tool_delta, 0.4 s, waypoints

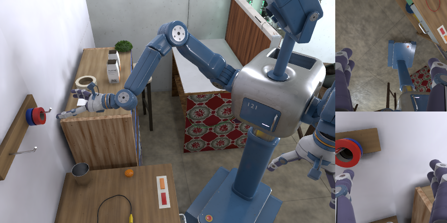R -385 604 747, -99 14 7, 7 5 100, 126, tips 0 -75 145, 12 73 146, -12 73 147. L 327 520 342, 0 100 0, -78 0 62, 126, tips 0 75 145, 12 -74 147, -12 -74 147. Camera 1901, 0 65 76, 100 0 0

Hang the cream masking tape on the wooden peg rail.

R493643554474462509500t500500500i500500500m500500500 L500500500500500500500
